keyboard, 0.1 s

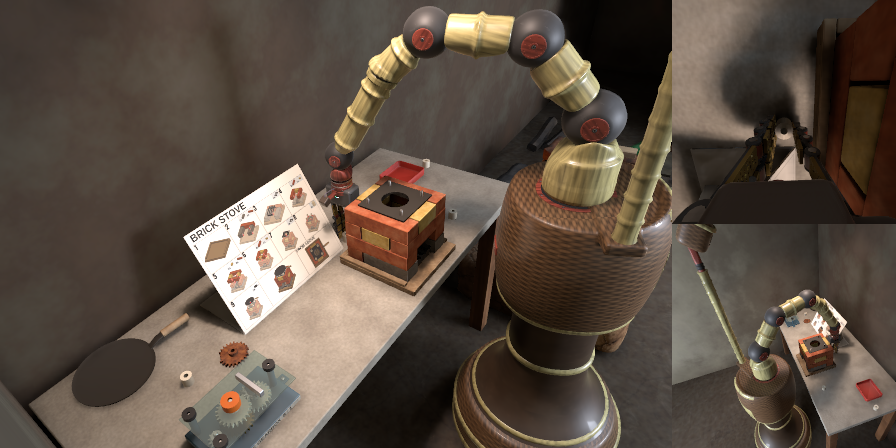R -45 917 1200, 0 100 0, 79 0 -61, 25. Base. Camera 949, -5 59 80, 100 9 0

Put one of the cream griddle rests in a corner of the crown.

> r11 x7
